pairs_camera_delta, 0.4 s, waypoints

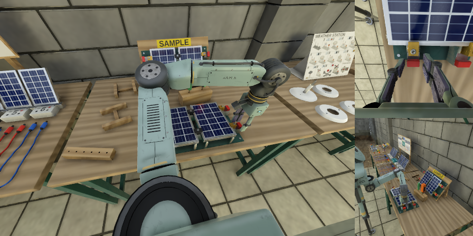R 289 25 546, 0 66 75, -20 -74 65, 44. Base. Head -11 49. Camera 1339, 0 -66 -75

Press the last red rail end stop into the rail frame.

position x=-4 y=-45 z=-74 grip=+26 | base forward=+0 left=+0 turn_left=+0.0
